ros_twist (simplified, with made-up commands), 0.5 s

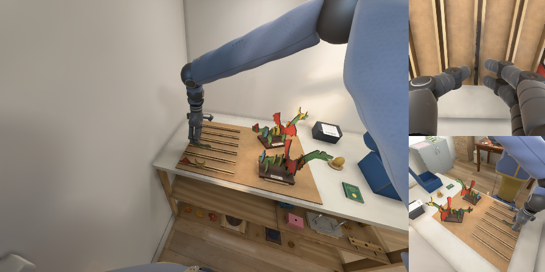R 684 234 75, -3 -1 -100, -100 -1 3, 20, tips 0 -22 176, 15 20 178, -15 20 178. Base. Camera 138 24 580, 73 23 -64, 29 -96 0

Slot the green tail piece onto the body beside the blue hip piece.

twist: {linear: {x: -0.001, y: 0.001, z: -0.047}, angular: {x: -0.01, y: 0.00, z: 0.00}}
gripper: {position: 0.020}
thumb: {thumb_x: 0.000, thumb_y: 0.000, thumb_z: 0.000}
index: {index_x: 0.000, index_y: 0.000, index_z: 0.000}
middle: {middle_x: 0.000, middle_y: 0.000, middle_z: 0.000}
cmd_vel: {linear: {x: 0.000, y: 0.000}, angular: {z: 0.000}}
